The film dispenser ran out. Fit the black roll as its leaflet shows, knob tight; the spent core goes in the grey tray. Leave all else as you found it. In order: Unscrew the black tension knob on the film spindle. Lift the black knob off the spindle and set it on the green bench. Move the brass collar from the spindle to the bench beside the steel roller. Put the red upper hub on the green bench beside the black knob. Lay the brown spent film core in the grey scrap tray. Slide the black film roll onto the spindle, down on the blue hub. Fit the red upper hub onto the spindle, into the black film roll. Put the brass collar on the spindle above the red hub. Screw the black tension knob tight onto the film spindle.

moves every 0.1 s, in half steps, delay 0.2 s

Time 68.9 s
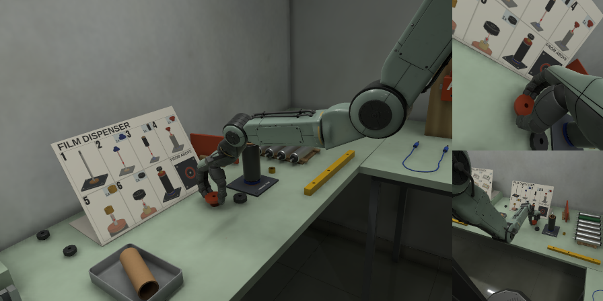C521 R480624472500600500437500578049t519522649i531589650m508590650r487550571e572546404

R507428504
R514412512r500501498
R522404517
R529402524
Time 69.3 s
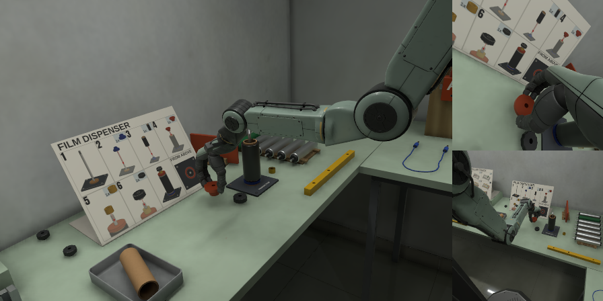C521 R481615473500600500437500578049t520522649i531589650m508590650r487551569e574547403

R534404528
R542410535498498499500
R546416540
R552422549498498499500
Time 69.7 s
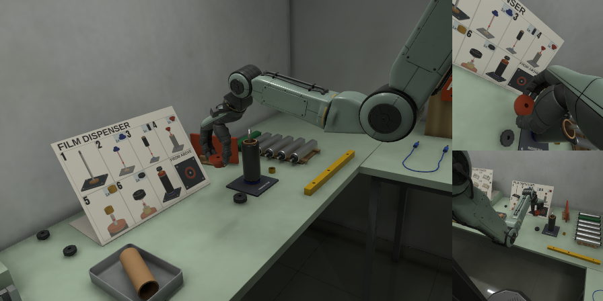C521 R487591478500600501437499578049t520522649i531589650m508590650r487552567e577548404

R557430555500496500500
R562442558500496500500
R561454557498496499500
R550476552499494497500
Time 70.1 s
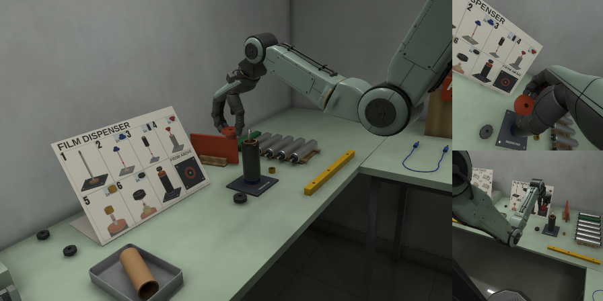C521 R499574488499600500435499576049t520522649i531589650m508590650r487552567e579547410

R537498541501494498500
R523514527
R513520516500498500500
R507516507
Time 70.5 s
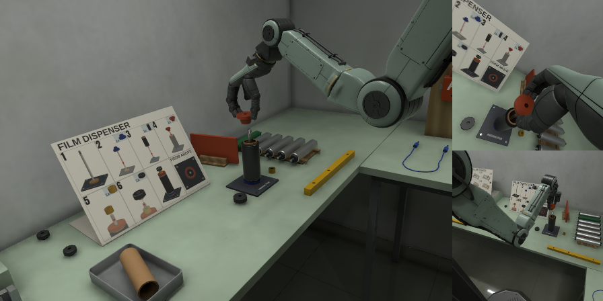C521 R510569499500600500432500573049t520522649i531589650m508590650r487552567e581545416

hold
hold
hold
R498504499
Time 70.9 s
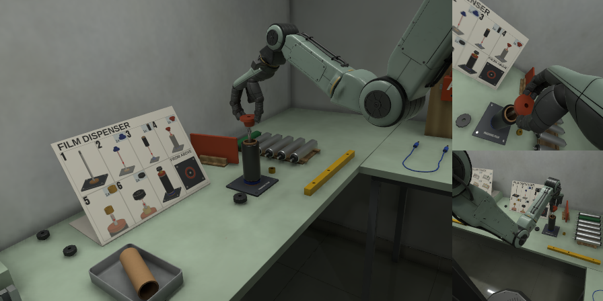C521 R512572501500600500431500573049t520522649i531589650m508590650r487552567e582545417

R496510499
R496510499
R498508499
R500506500
R502506501
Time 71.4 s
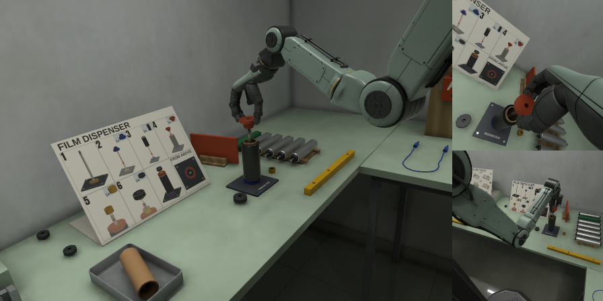C521 R511573501500600500431500573049t520522649i531589650m508590650r487552567e582545416

R502506501
R500506500
R500504500
hold
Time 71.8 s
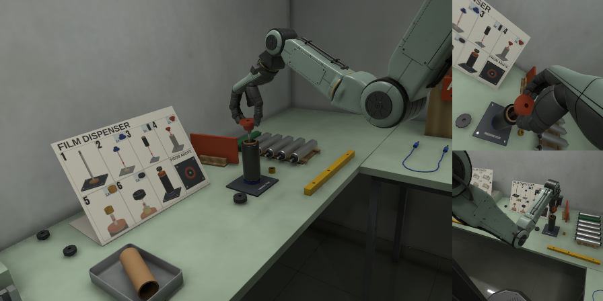C521 R511575501500600500431500573049t520522649i531589650m508590650r487552567e583546416

hold
R501514498
R501530498
R500538500
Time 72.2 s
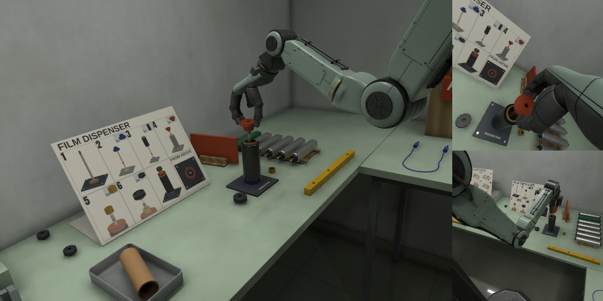C521 R511575501500600500431500573049t520522649i531589650m508590650r487552567e583546416

R500540500
R500540500
R500536500
R500526500
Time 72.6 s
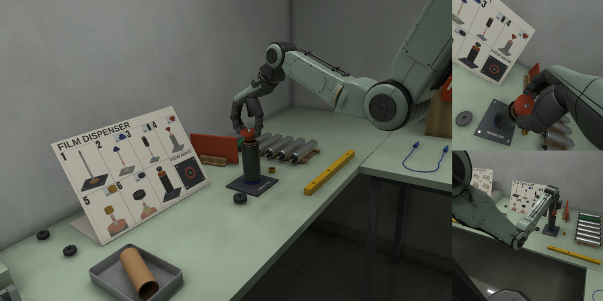C521 R511584501500600500431500573049t520522649i531589650m508590650r487552567e584547414

R500518500
R500508500
hold
hold
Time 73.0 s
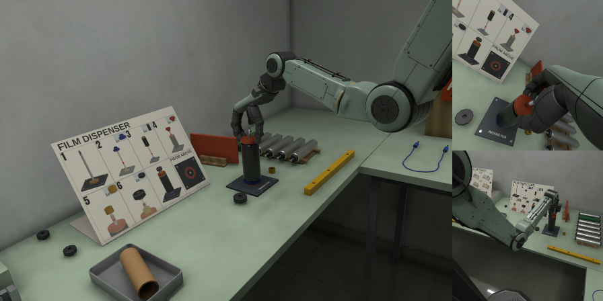C521 R511590501500600500431500573049t520522649i531589650m508590650r487552567e584547413

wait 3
R500502500
R500504500
Ri499484497m499484496
hold
hold
R500504500500498500500t501516497i499492499m500492498
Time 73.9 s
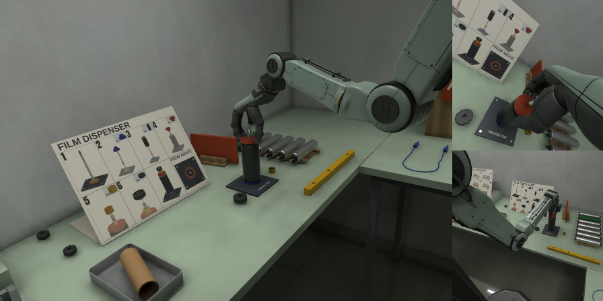C521 R511590501500600500431500573048t520522649i531589650m508590650r487552567e584547413

Rt500501500i499500500m501500500
Rt500499500i500501500
Ri500501500m500501500
Rt500500499i500501500
R501502498t500499500m500501500
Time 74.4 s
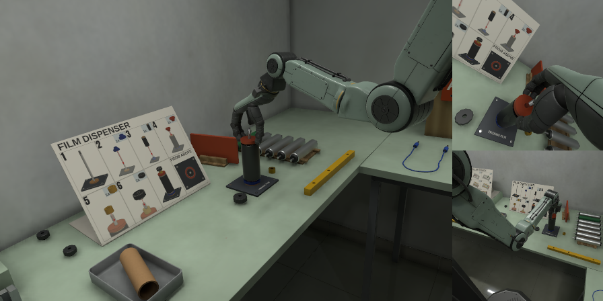C521 R511590501500600500431500572052t519520649i531590650m509591650r487552567e585547413

R500498500t500496500i500505500m500505500r500500501
R500494500t500492501i500508500m500509500r500498506
R500478500t500492500i500509500m500509500r500497508
R500462500t500495500m500505500r500497508
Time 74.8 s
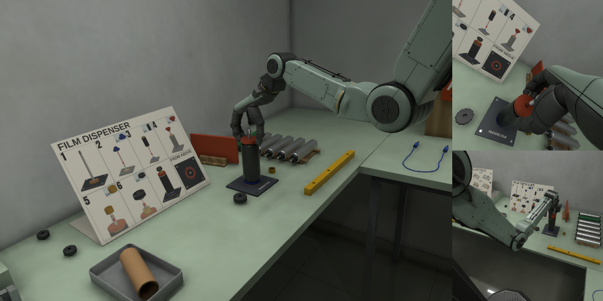C521 R511590501500600500431500572058t519517648i531594650m508595650r487551568e585547413

R500446500m500501500r500499506
R502440501r500500504
R506448509r500500503
R512462518t500501500
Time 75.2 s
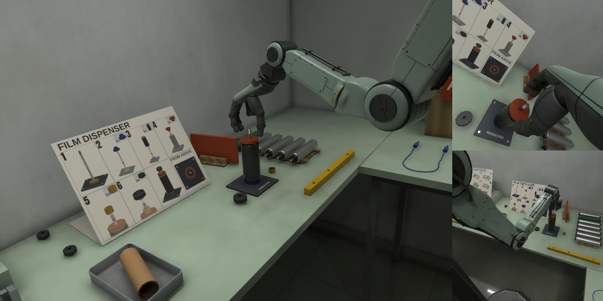C521 R511581501500600500431500572072t519510649i531601650m508601650r487548577e584547414

R520482528r500500501
R529504536
R540532545
R545556551500502500500
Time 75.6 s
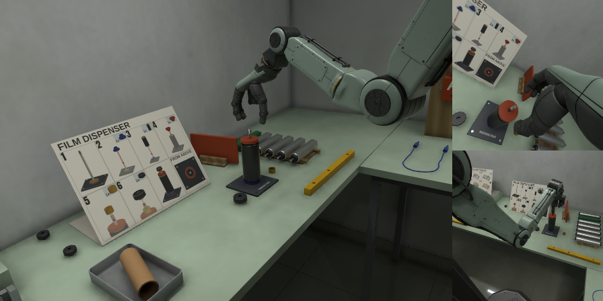C521 R515574505500600500431500572071t519511649i531601650m508601650r487548580e583545418

R543576548
R538588540
R531598530
R524600521
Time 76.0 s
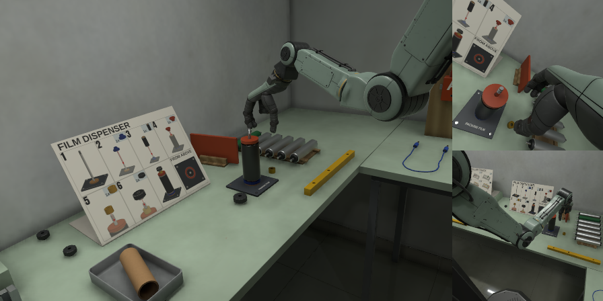C521 R524588516500600499431501573071t519511649i531601650m508601650r487548580e586544422

R519600515
R516594513
R513572509
R508548506
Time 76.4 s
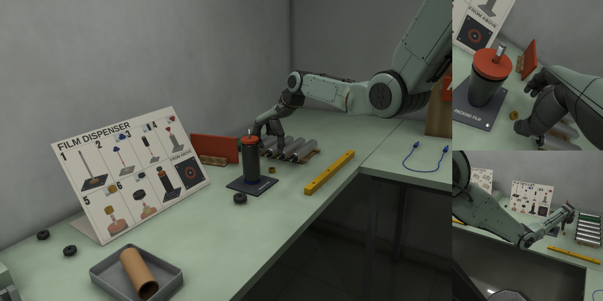C521 R530610521500600499431501573071t519511649i531601650m508601650r487548580e588544424

R503524502
hold
hold
hold
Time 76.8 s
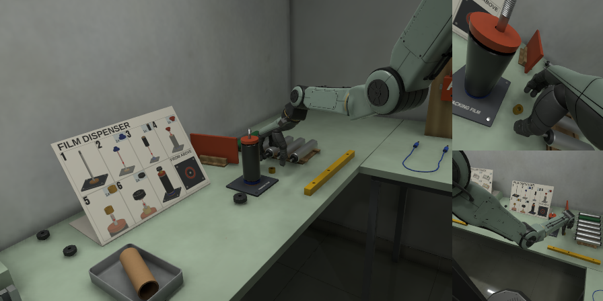C521 R531619522500600500431500573071t519511649i531601650m508601650r487548580e588542426

hold
R500510500t500504500i499497500m500496500
R500522500t500507500i499493500m500493500
R498530499t500510500i500490500m500490500
R498534499t500511500i500489500m500489500
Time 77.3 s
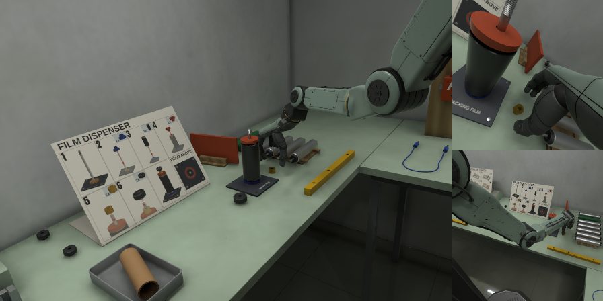C521 R531620522500600500431500573070t519512649i531600650m508600650r487548580e588542426

R500528500t500510500i500489500m500489500
R500518500t500509500i500489500m500489500
R500508500t500509500i500490500m500490500
Rt500510500i500490500m500490500
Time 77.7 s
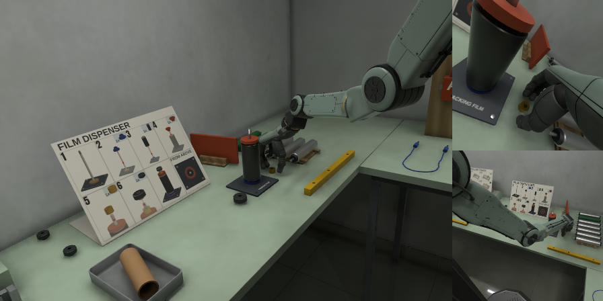C521 R531627522500600500431500573044t520524649i531587650m508587650r487548580e587541428

Rt500510500i500494500m500494500
Rt500504500i500494500m500495500
Rt500499500i500498500m500498500
Rt501509497i499494498m499494497r500500498
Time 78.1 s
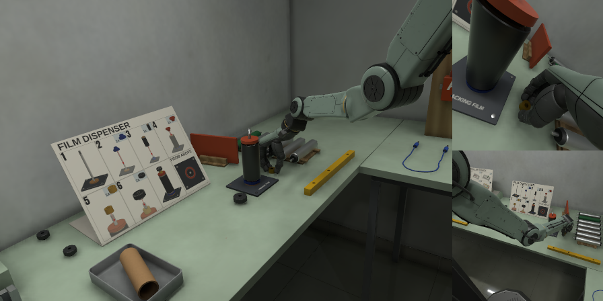C521 R531628522500600500431500573020t520536649i531575650m508575650r487548580e587541429

Rt502521493i498491496m499490495r500500496
Rt502522492i498490496m499490495
Rt502521493m500490496r500500496
Ri499488497m500489496r500500497
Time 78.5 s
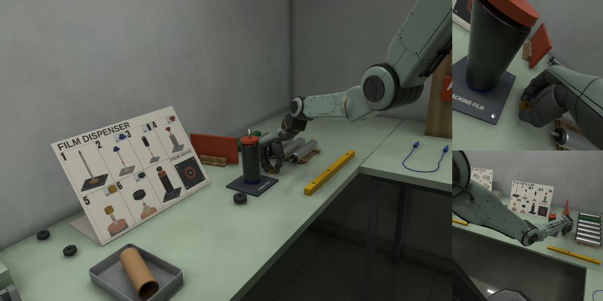C521 R531628522500600500431500573016t520537648i531572650m508573649r487548578e587541429

Rt501521493i498488496r500500497
Ri498488496r500501497
R500498500t501519494i498490497m500490496r500501497
R500484500t501517495i498491497m500491496r500501497
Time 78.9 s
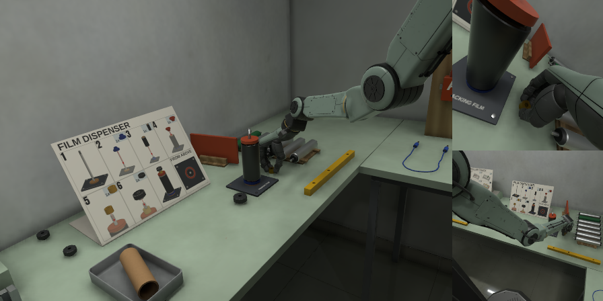C521 R531628522500600500431500573015t520538648i531572650m508572650r487548573e587541429

R500468500r500501497
R500448500t500516495m499492496
R499432497500498500500t500515496i499492498m499492497r500501498
R494418494500496500500m499493497r500502499
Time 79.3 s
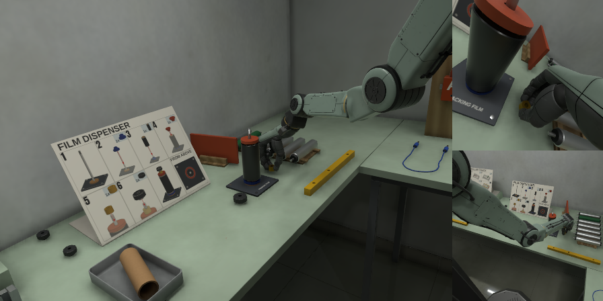C521 R531624522500600500431500573016t520538648i530572650m508572650r487550569e588541427

R493408493500496500500i499492497
R491404489498496499500t500514496m500493497
R487404487498494499500t500513496i499493497
R483406482498494499500
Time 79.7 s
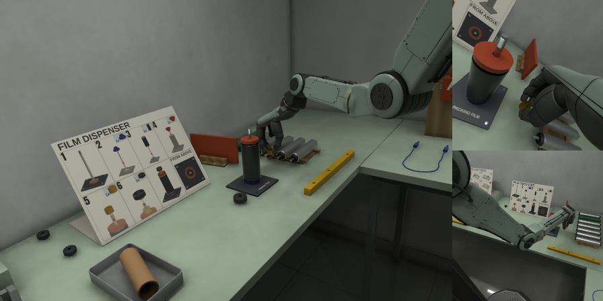C521 R530609521500600501430499571016t520538648i531572650m508572650r487551568e589544423

R478408476498494499500t501514496
R470414466t501515496
R461424457499498502500t501516495
R456440454499496502500i498493498
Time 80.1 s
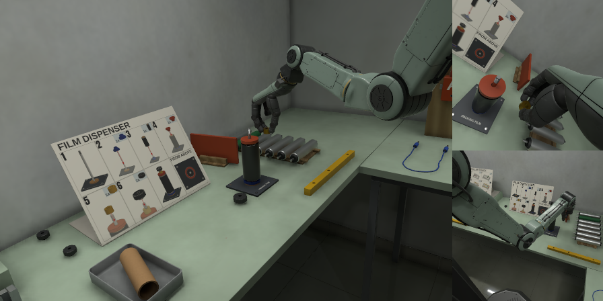C521 R527588517500600501427500569016t519537648i531572649m508572650r487552568e588544422

R456458454498492499500
R460484459498488499500i498492498m500492497
R466504468497488501500
R478518478497490501500
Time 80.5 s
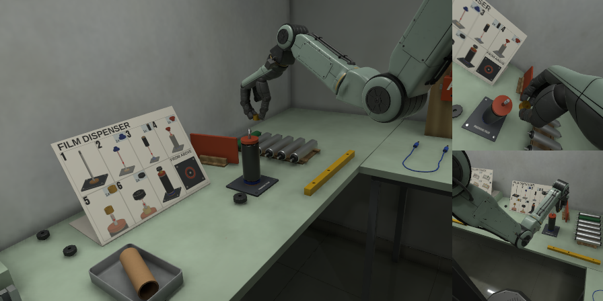C521 R519573508500600501425499567016t520538648i531572650m508573650r487552568e584544420

R489522488500494500500
R494514494t501514496i499492497
R498504499500498500500
hold
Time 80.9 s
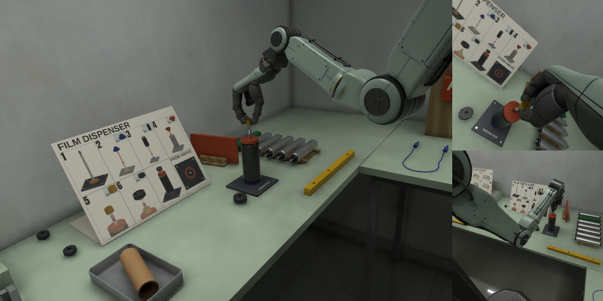C521 R512575501500600500420500560016t520538648i531572650m508573650r487552568e583545418

hold
R498504499
R498510499
R498510499
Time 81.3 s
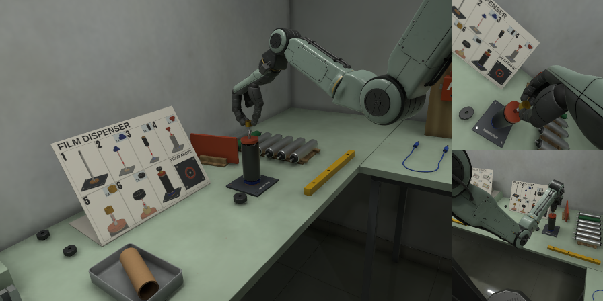C521 R512575501500600500420500559016t520538648i531572650m508573650r487552568e583545418

R500508500
R500506500
R500506500
R500506500
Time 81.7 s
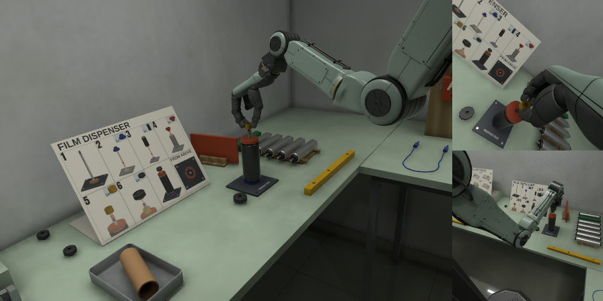C521 R511577501500600500420500559016t520538648i531572650m508573650r487552568e583545418

R500506500
hold
hold
hold
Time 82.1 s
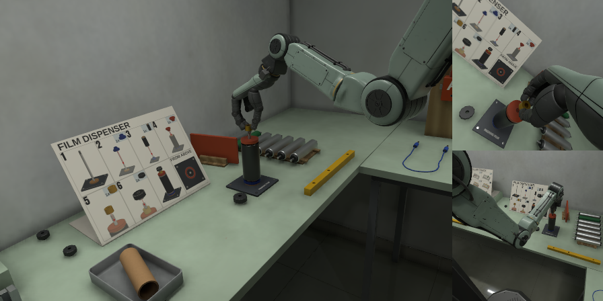C521 R511579501500600500420500559016t520538648i531572650m508573650r487552568e584545417

hold
R500518500
R500536500
R500536500
R500524500
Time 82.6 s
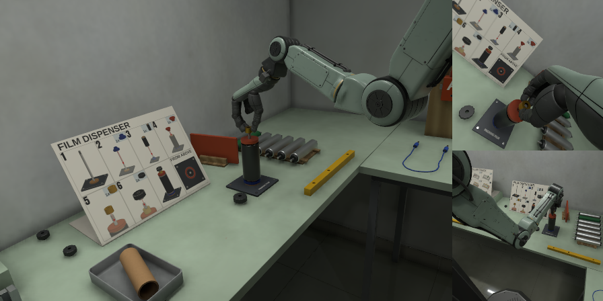C521 R511581501500600500420500560016t520538648i531572650m508572650r487552568e584545417

hold
R501502498
hold
R500502500
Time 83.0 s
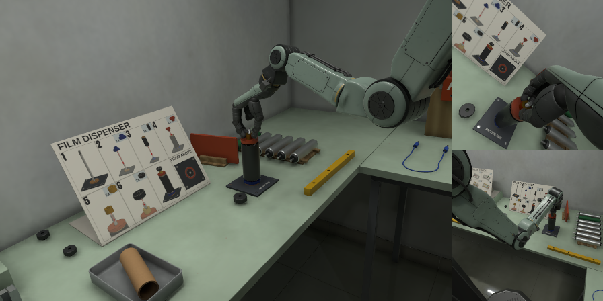C521 R511586501500600500420500559016t520537648i531572650m508572650r487552568e584546416

Rt500511497i499495499m500495498
Rt500504499i500498499m500498499
R500502500500498500500t500499500i500501500m500501500
hold
Ri500501500m500501500
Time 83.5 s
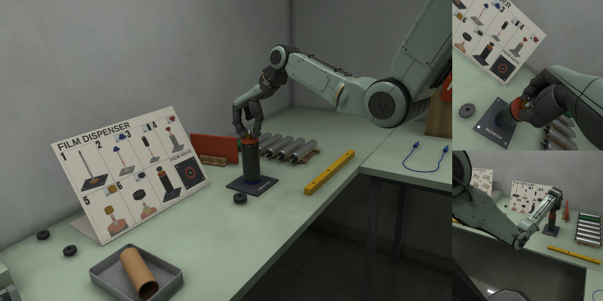C521 R511586501500600500419500559017t519536648i531572650m508573650r487552568e584546416

Rt500499500i500501500m500501500
Rt500497500i500503500m500503500
R500500500t500492500i500509500m500509500r500498503
R500496500t500488500i500514500m500513500r500499506
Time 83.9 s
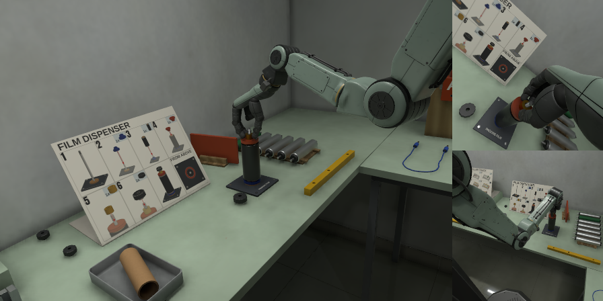C521 R511586501500600500419500559020t520535648i531574650m508574650r487552568e584546416

R500486500t500484500i499514500m500512500r500499506
R500472500i499511500m500510500r500499507
R500462500t500491500i500509500m500509500r500499505
R500458500t500492500i500509500m500510500r500498505
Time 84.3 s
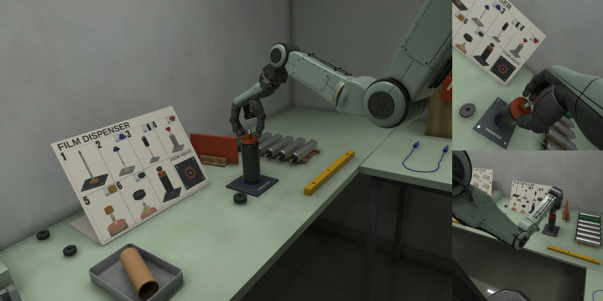C521 R511584501500600500419500559049t519521648i531589650m508588650r487550574e584546416

R496462492500496500500t500491500i500510500m500511500
R492470480500492500500t500489500i500510500m500511500
R487486465500490500500t500491500i500509500m500509500
R482502455498490499500t500496500
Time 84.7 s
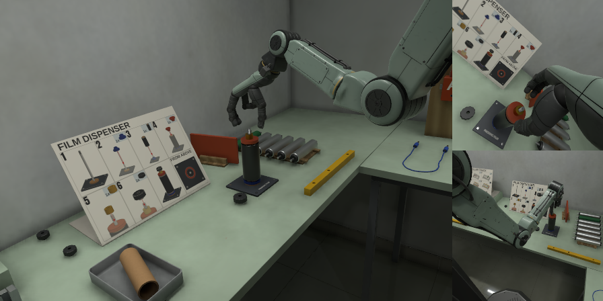C521 R511576500500600501418500557072t519510648i531601650m508601650r487548580e583545418

R475528443498490499500
R473554436
R475574440499496502500
R479586448499496502500
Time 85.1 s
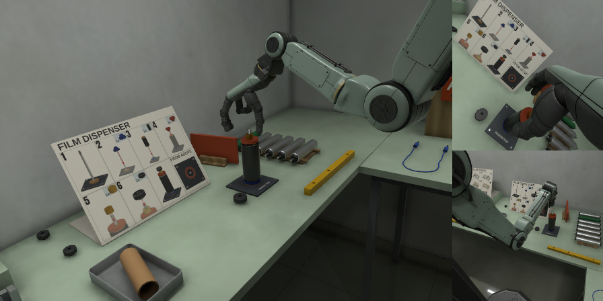C521 R507577490500600500414500551085t519504648i531608650m508608650r487548580e583547413

R486594460500494500500
R489596469502494501500
R492596473501494503500
R494588477499494502500
